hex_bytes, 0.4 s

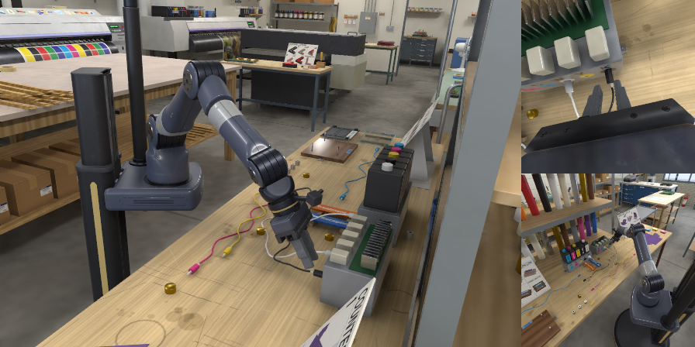R 129 507 788, 45 87 -19, -39 0 -92, 24. Base. Camera 585, 1 37 93, 100 -4 0

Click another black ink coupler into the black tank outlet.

6E443860B99180A52AC80800800800
